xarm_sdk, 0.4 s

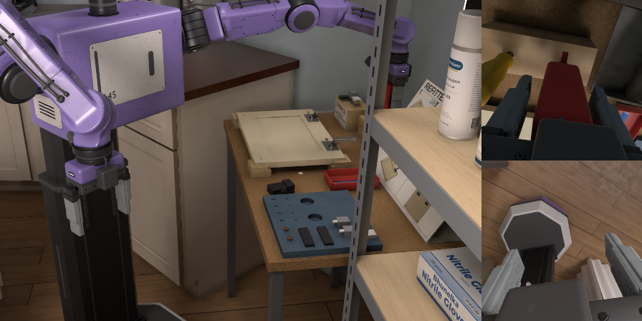R 341 -250 981, 0 0 -100, -1 -100 0, 94. L 389 768 950, 0 0 -100, 79 -62 0, 66. Base. Camera 1145 -757 1548, -60 67 -44, 74 67 1
right.set_servo_cartesian([340.6, -250.1, 980.7, -179.9, 0.1, -0.4])
right.set_gripper_position(850)
left.set_servo_cartesian([388.8, 768.4, 949.7, -179.8, 0.1, 51.8])
left.set_gripper_position(599)
base.move(0.0, 0.0, 0.0)

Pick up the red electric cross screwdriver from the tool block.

right.set_servo_cartesian([340.5, -250.2, 980.6, -179.9, 0.1, -0.4])
left.set_servo_cartesian([388.7, 768.4, 949.3, -179.9, 0.0, 51.8])
left.set_gripper_position(93)
base.move(-0.2, -0.1, 0.0)
